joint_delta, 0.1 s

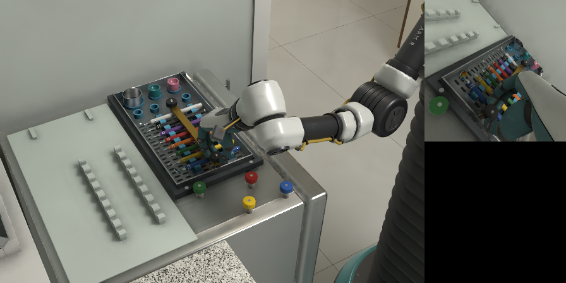R joints 37 -4 76 -42 -100 68, 552 -308 53, 0 -3 -100, 21 -98 3, 21, tips 14 27 124, 24 63 126, 6 62 125, -10 43 56, -22 42 51. Torso joints 344. Base. Camera 1054 452 901, -41 -63 -67, -83 55 -1

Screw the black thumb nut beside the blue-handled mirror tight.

R433529633619589251503t501498500i500501500m500501500r500500500l501499501 B500500500
